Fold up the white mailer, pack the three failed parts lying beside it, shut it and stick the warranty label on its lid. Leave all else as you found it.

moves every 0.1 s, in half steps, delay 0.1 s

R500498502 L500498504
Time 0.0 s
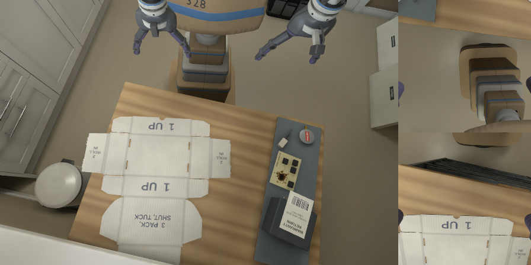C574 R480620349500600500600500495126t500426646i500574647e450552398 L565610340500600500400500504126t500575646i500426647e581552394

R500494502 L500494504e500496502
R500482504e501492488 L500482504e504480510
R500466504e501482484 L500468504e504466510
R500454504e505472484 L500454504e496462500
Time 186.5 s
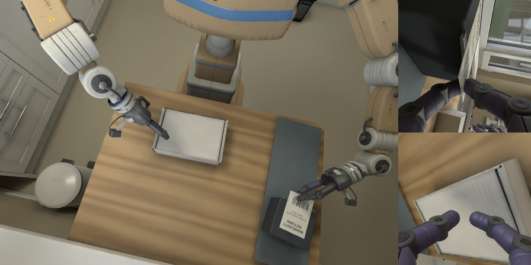C574 R480645295550582472438556554010t500487646i500513646e417583362 L585655250411520459489403476000t500506645i500494646e638612335

L502468510
L505454518
L505444522
L493434528
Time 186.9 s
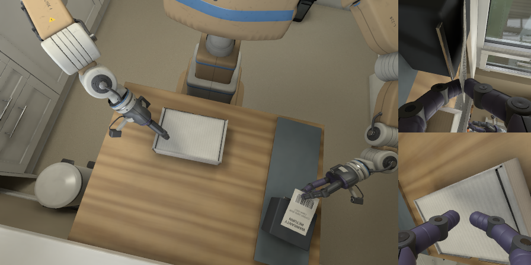C574 R480645295550582472438556554010t500487646i500513646e417583362 L586648252411520458489403476000t500505645i500494646e644608337

L474434539500498500500
L445458553500496500500e537468528
L421482564498494500500
L409496567498494502500
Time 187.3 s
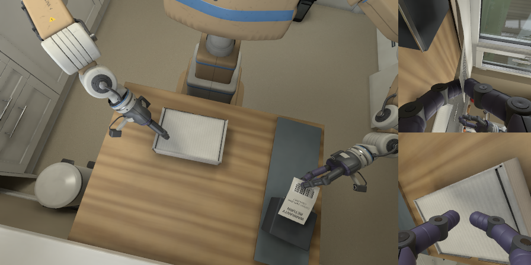C574 R480645295550582472438556554010t500487646i500513646e417583362 L578638260413520456490404476000t500505645i500494646e654599344

L407500567500494502500
L407500567500494500500
L407500567500494500500
L409500565500494500500
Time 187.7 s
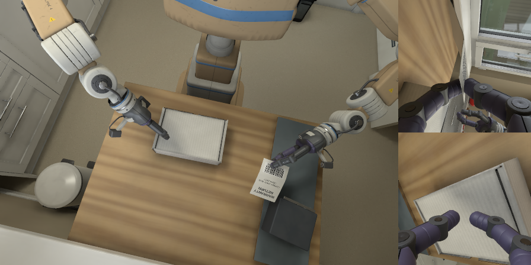C574 R480645295550582472438556554010t500487646i500513646e417583362 L558638274415520451491403476000t500505645i500494646e655601346

L407502565500494500500
L405502567500494500500e459534472
L411502564500494500500e449540470
L407502567500492500500e439550471
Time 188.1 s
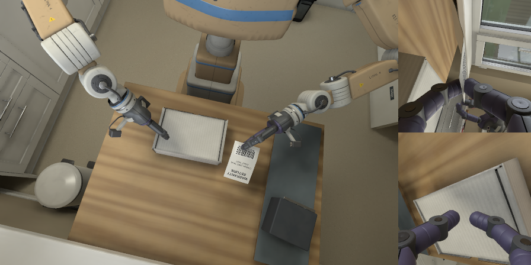C574 R480645295550582472438556554010t500487646i500513646e417583362 L538639287417520448493403475000t500505645i500494646e649607342

L409502565500492500500
L409502565498492500500
L411502564498492500500
L409500567500494500500
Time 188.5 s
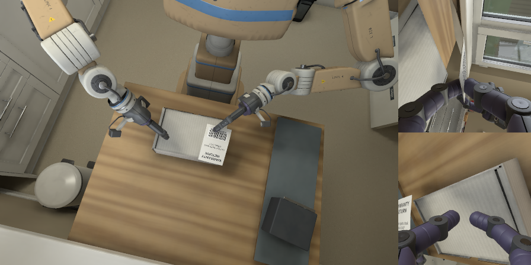C574 R480645295550582472438556554010t500487646i500513646e417583362 L518640301420520443494403475000t500505645i500494646e634620337

L415500560500494500500e393568513
L450500538e428540511
L483500517e472514505
Le494500500
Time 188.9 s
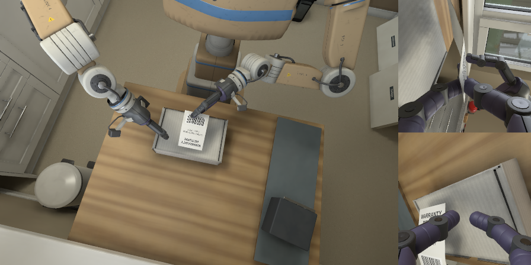C574 R480645296550582472438557554010t500487646i500513646e417583362 L504641311422520440494403475000t500505645i500494646e614633339

hold
hold
L502496502500498500500
R510498504 L502508502
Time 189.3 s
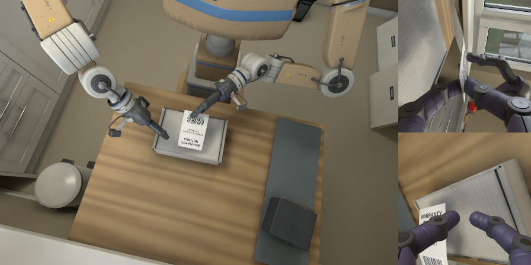C574 R480645295550582472438557554010t500487646i500513646e417583362 L504641310422520440495403475000t500505645i500494646e614634339

R528498507 L502530502
R544500508 L502538502506500500500
R548500508 L502532502516500497500
R546500508 L502522500526500495500
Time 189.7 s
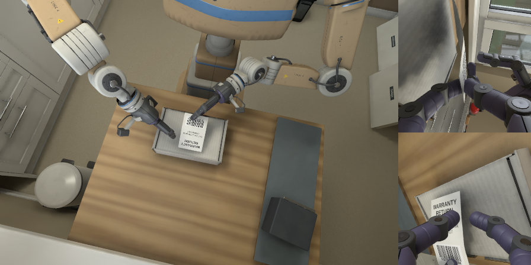C574 R486645296550582472438556554010t500487646i500513646e419583361 L504647311423522440495404471000t500505645i500494646e614636341

R544500508 L500514500530500495500
R542506508 L500510502530502495500
R536516506 L500510502532502492500
R532524506 L502508502532500492500
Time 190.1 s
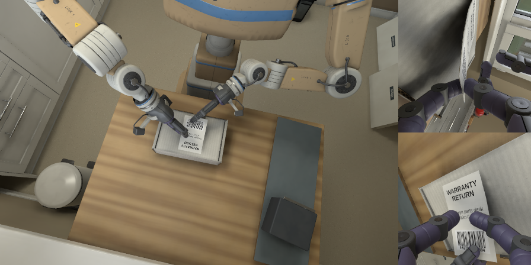C574 R495647298550582472438556554010t500487646i500513646e423585358 L504651310424537447491413452000t500505645i500494646e615631337

R530526505 L500506502530500493500
R522524505 L502504502524500495500
R510524504
R502524504 L500500502504502498500
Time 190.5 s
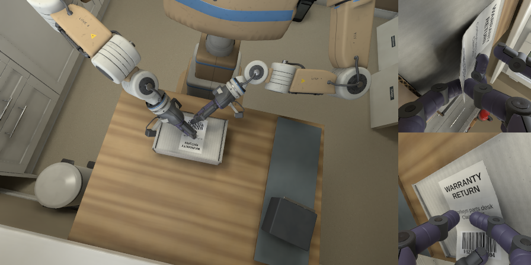C574 R501653298550582472438556554010t500487646i500513646e427588356 L504653310426549454489424436000t500505645i500494646e615624332

R500524504 L500500504502502498500
R500520502
R500514502i500506503
Ri500509504
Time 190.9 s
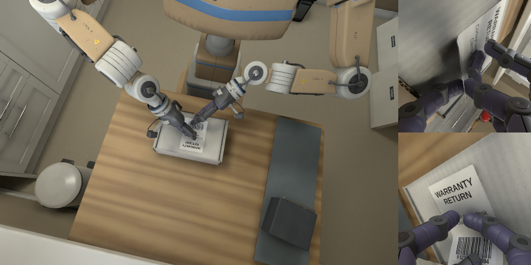C574 R501656298550582472438557554002t500487646i500506643e427591356 L504654310426551455487425435000t500505645i500494646e615623331

Ri500512505
Ri500514505
Ri500515506 L500492504t500494497i500509496
Ri500517506 L498490504t500499500i500501500
Ri500518507 L498490502t500502500i500498500
